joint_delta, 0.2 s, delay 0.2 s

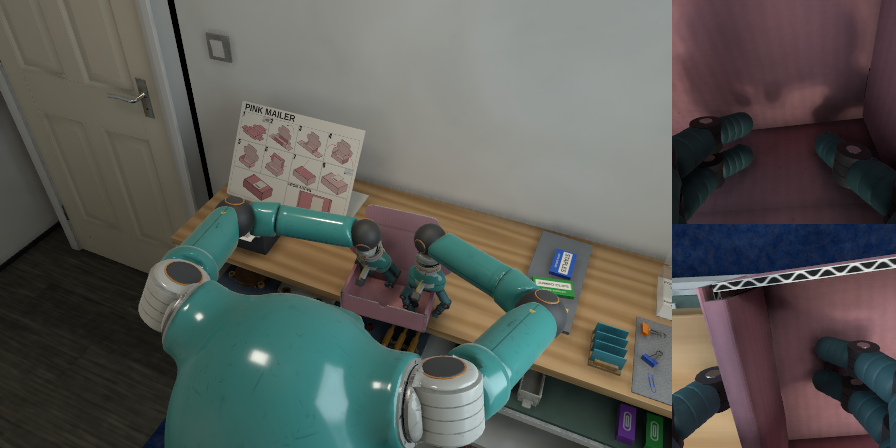R joints 74 37 -70 88 74 -87 -25, 473 -96 841, 1 -4 -100, 0 100 -4, 39, tips 0 -29 145, 12 28 146, -12 26 147. L joints 75 35 -73 95 53 -77 -19, 519 43 858, 39 -3 -92, 13 99 2, 40, tips 0 29 145, 12 -28 147, -12 -28 147. Torso joints 486. Base. Camera -423 -282 1890, 68 33 -65, 42 -91 -1

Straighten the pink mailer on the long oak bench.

R499498496498499499500502t500500500i500500501m500504500 L503502501484512526450501t500501501i500500500m500500500 B500500500
